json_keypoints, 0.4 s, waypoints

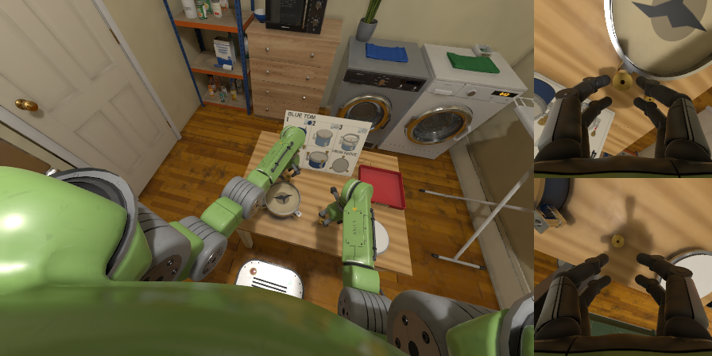R 399 -187 870, 0 0 -100, 47 -88 0, 37, tips 19 -27 146, 18 27 147, -18 26 147, -18 -27 147. L 572 46 872, -1 -1 -100, -59 81 0, 34, tips 19 25 146, 18 -25 147, -18 -25 147, -18 25 147. Base. Camera 98 17 1615, 49 13 -86, 26 -97 0
{"right": {"points": [398.9, -186.9, 990.1, 385.2, -161.5, 870.2, 412.2, -212.1, 870.1], "thumb": [18.7, -26.7, 146.3], "index": [18.4, 26.7, 146.5], "middle": [-18.4, 26.4, 146.7], "ring": [-18.4, -26.9, 146.8]}, "left": {"points": [573.3, 46.6, 991.6, 556.5, 67.8, 871.5, 588.5, 23.9, 871.6], "thumb": [18.5, 25.0, 146.3], "index": [18.4, -25.4, 146.8], "middle": [-18.4, -24.6, 146.7], "ring": [-18.4, 24.8, 146.5]}, "base": [0.0, 0.0, 0.000]}

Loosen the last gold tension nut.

{"right": {"points": [399.3, -186.9, 990.7, 385.7, -161.5, 870.7, 412.6, -212.0, 870.6], "thumb": [18.8, -26.6, 146.3], "index": [18.4, 27.1, 146.5], "middle": [-18.4, 26.8, 146.8], "ring": [-18.4, -27.1, 146.7]}, "left": {"points": [575.8, 30.1, 992.3, 582.5, 56.3, 872.3, 567.6, 4.1, 872.3], "thumb": [18.5, 25.0, 146.2], "index": [18.4, -25.3, 146.8], "middle": [-18.4, -24.3, 146.6], "ring": [-18.4, 24.4, 146.6]}, "base": [0.1, 0.1, 0.000]}
